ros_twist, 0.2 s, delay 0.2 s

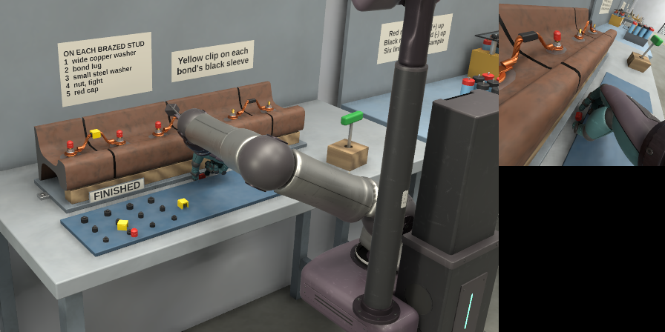R 558 135 818, 37 6 -93, 17 -99 0, 15, tips 15 26 124, 15 68 126, 7 44 74, -10 40 66, -21 39 60. Base. Camera -711 1003 1539, 71 -57 -41, -61 -79 4

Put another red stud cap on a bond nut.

twist: {linear: {x: 0.000, y: 0.000, z: 0.000}, angular: {x: 0.00, y: 0.00, z: 0.00}}
gripper: {position: 0.007}
thumb: {thumb_x: 0.001, thumb_y: 0.024, thumb_z: 0.000}
index: {index_x: 0.002, index_y: -0.025, index_z: -0.004}
middle: {middle_x: 0.000, middle_y: 0.000, middle_z: 0.000}
ring: {ring_x: 0.000, ring_y: 0.000, ring_z: 0.000}
little: {little_x: 0.000, little_y: 0.000, little_z: 0.000}
cmd_vel: {linear: {x: 0.000, y: 0.000}, angular: {z: 0.00}}
